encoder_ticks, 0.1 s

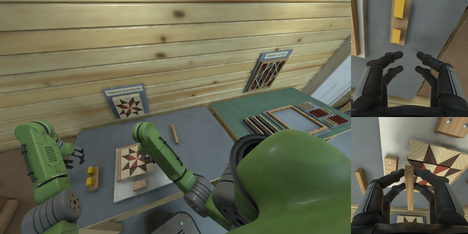R joints -20 -27 75 78 113 151 46, 458 -84 119, 20 0 -98, 0 100 0, 13, tips 18 -15 146, 18 14 145, -18 14 146, -18 -14 146. L joints 8 22 52 39 120 148 24, 610 270 122, 0 0 -100, -5 100 0, 28, tips 18 22 146, 18 -22 146, -18 -22 146, -18 22 146. Torso joints 712. Base. Camera 109 -46 722, 62 -36 -70, -50 -86 0
1820,1736,2898,2933,3335,3761,2567,13,18,-15,146,18,14,145,-18,14,146,-18,-14,146,2142,2300,2635,2494,3410,3735,2325,28,18,22,146,18,-22,146,-18,-22,146,-18,22,146,712,0,0,2048

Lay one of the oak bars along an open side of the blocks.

1825,1748,2890,2926,3341,3756,2567,0,18,-4,141,18,-1,139,-18,-2,139,-18,4,137,2140,2311,2619,2494,3417,3726,2334,28,18,22,146,18,-22,146,-18,-22,146,-18,22,146,712,-36,38,1983
